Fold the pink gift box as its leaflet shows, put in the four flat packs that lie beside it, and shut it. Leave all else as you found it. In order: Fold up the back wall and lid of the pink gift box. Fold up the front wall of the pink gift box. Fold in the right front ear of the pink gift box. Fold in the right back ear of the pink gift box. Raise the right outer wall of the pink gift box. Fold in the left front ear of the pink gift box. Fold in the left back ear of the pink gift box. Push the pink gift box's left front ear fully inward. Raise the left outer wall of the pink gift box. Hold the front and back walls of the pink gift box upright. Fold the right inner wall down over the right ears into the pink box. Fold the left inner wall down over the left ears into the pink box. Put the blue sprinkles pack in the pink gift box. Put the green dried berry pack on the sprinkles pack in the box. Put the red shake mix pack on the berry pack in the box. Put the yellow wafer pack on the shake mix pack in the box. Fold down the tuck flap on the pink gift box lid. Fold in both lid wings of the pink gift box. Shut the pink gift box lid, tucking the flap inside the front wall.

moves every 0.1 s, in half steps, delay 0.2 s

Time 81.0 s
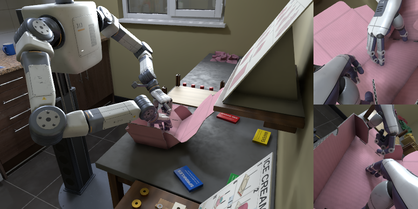C528 R497647453508600499543498590096t514488622i521603625m503605625r488603622l472601604e419590385 L504644488509596472437527572028t517482607i516423608m506456574r490459566l479461560e475589602

Rm500493503 L520500554512524500500
L513506557512522502500
Rt504508502m500492503 L503510558514524502500
Ri500499500 L488514556514524502500
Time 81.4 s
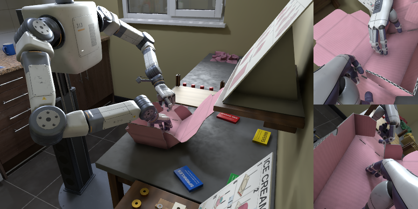C528 R497647453508600499544497590096t514487622i521603625m504605625r488603622l472601604e419590385 L507643499508597476452524584028t516482607i516423608m506456574r490459566l479461560e480575609

L473516551512524502500
Rm500492502 L466522540512522502500
Rm500492502 L469532523512522500500
L481534507510520500500
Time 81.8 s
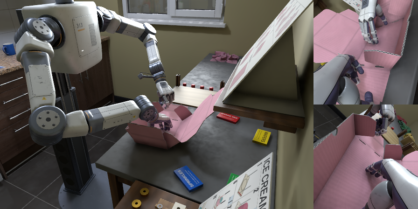C528 R497647453509600499544497590096t514487622i521602625m504604625r488603622l472601604e419590385 L503645510504599484466516593028t516482607i516423608m506456574r490459566l479461560e481565614

Ri501499500m500491502 L494522499
hold
hold
Rm500491503
